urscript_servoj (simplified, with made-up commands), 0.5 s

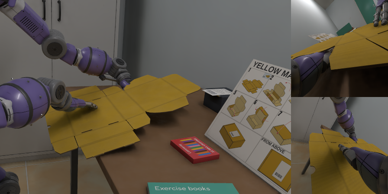R joints 11 33 -38 125 13 -41 2, 306 -22 742, 16 17 -97, 67 70 23, 28, tips 56 104 75, 27 142 99, 5 152 104, -17 145 97. L joints 64 11 -11 37 78 -73 -97, 574 101 731, 9 -37 -93, -23 90 -38, 28, tips 56 -104 74, 26 -141 101, 4 -153 102, -17 -145 98. Torso joints 433. Base. Camera 122 -989 1172, 40 87 -31, 92 -39 8
right: servoj([0.1856, 0.5752, -0.6675, 2.1740, 0.2345, -0.7113, 0.0296])
right: rq_move(180)
right: set_thumb([0.056, 0.104, 0.075])
right: set_index([0.027, 0.142, 0.099])
right: set_middle([0.005, 0.152, 0.104])
right: set_ring([-0.017, 0.145, 0.097])
left: servoj([1.1183, 0.1999, -0.1914, 0.6531, 1.3634, -1.2675, -1.6992])
left: rq_move(181)
left: set_thumb([0.056, -0.104, 0.074])
left: set_index([0.026, -0.141, 0.101])
left: set_middle([0.004, -0.153, 0.102])
left: set_ring([-0.017, -0.145, 0.098])
set_torso([0.433])
set_base([0.000, 0.000, 0.0000])

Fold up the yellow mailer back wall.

right: servoj([0.1881, 0.5483, -0.6907, 2.0458, 0.2181, -0.6058, 0.0080])
right: rq_move(208)
right: set_thumb([0.055, 0.104, 0.075])
right: set_index([0.027, 0.142, 0.098])
right: set_middle([0.004, 0.151, 0.103])
right: set_ring([-0.018, 0.145, 0.097])
left: servoj([1.1221, 0.1994, -0.1918, 0.6474, 1.3638, -1.2678, -1.7011])
left: set_index([0.026, -0.143, 0.097])
